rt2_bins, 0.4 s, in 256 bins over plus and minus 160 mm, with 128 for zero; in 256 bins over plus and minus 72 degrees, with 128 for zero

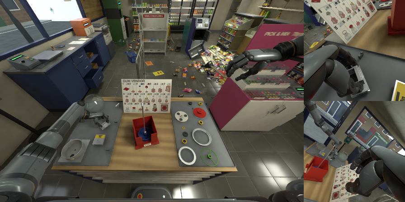R 518 -360 503, 8 39 -92, 18 90 40, 33, tips 17 22 124, 26 71 125, 6 71 125, -13 40 67. L 562 379 40, -22 -26 -94, -77 64 1, 36, tips 16 -20 123, 26 -72 125, 6 -73 124, -13 -42 57. Base. Head 0 46. Camera 132 0 742, 70 0 -72, 0 -100 0

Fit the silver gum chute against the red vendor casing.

0 128 128 128 128 128 128 169 128 128 128 128 128 128 128 128 128 128 128 128 128 128 150 128 128 128 198 128 129 129 128 127 128 128 127 128 128 128 128 128 128 128 128 128
